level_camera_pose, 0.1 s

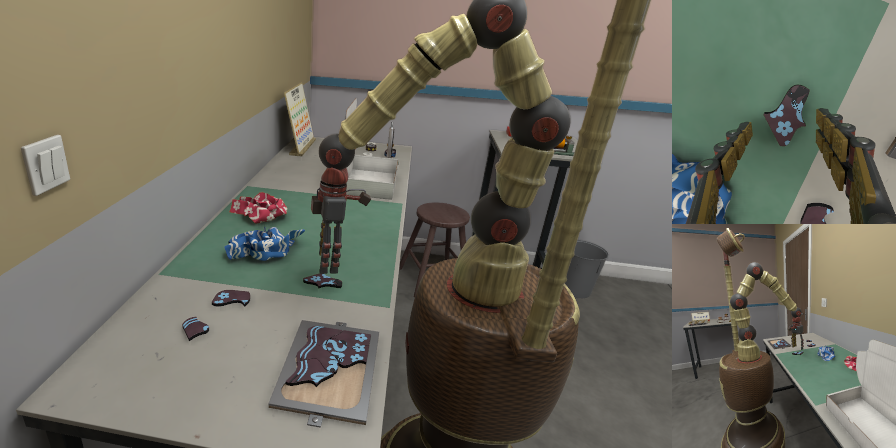R 3 582 1016, -5 100 0, 19 1 -98, 77. Base. Camera 653, 2 43 90, 100 -5 0
R501646504495600500519501402077 B500500500

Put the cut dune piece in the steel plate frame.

R501646504496600501519502402077
